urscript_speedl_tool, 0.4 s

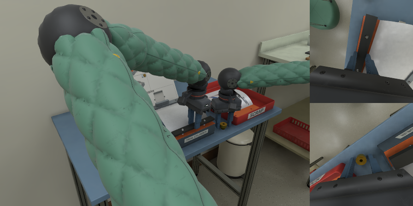R 280 575 829, 1 100 -1, -98 0 -19, 41. L 142 518 756, 0 100 -1, -54 0 84, 26. Base. Camera 597, -1 49 87, 100 2 0

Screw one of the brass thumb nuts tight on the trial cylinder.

speedl(in_tool([0.000, 0.000, 0.010, -0.02, 0.00, 0.00]), a=5) # right
rq_move(220) # right
speedl(in_tool([0.000, 0.003, 0.031, 0.00, 0.00, 0.00]), a=5) # left
rq_move(233) # left
set_base([0.000, 0.000, 0.000])
